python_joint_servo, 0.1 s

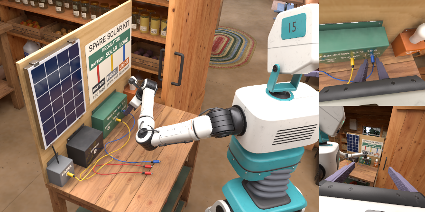R joints 1 51 66 127 -43 89 -16, 276 -281 441, 44 88 -15, 89 -45 0, 128. L joints 38 47 -28 89 -150 86 67, 591 464 64, 43 31 -85, 75 -65 14, 30. Torso joints 353. Base. Camera -689 736 1061, 76 -27 -59, -28 -96 7
right.servo_j([0.013, 0.890, 1.147, 2.220, -0.750, 1.559, -0.280])
right.gripper.move(0.128)
left.servo_j([0.659, 0.821, -0.485, 1.555, -2.614, 1.495, 1.173])
left.gripper.move(0.030)
torso.move(0.353)
base.move(0.000, 0.000, 0.000)

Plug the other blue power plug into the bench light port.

right.servo_j([0.013, 0.890, 1.148, 2.222, -0.749, 1.558, -0.278])
left.servo_j([0.531, 0.982, -0.412, 1.746, -2.437, 1.439, 1.025])
